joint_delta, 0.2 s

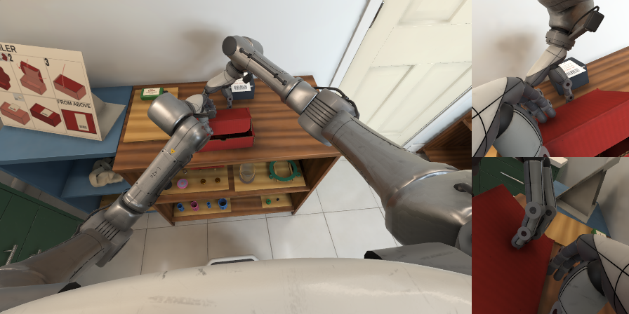R joints 60 14 -39 55 81 -77 -46, 708 7 56, -17 2 -98, 10 100 0, 59, tips 12 13 134, 24 88 136, 6 88 135, -12 90 131. L joints 24 14 -37 117 5 -82 54, 604 29 110, 11 -31 -94, -99 3 -13, 63, tips 12 -10 133, 25 -88 135, 6 -90 136, -11 -89 131. Torso joints 752. Base. Camera 125 -6 637, 53 -5 -85, -9 -100 0

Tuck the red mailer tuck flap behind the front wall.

R501500500498501500499501t500500500i500500500m500499499r500500500 L467504481501447560499484t501493500i500500500m500502499 B500500500
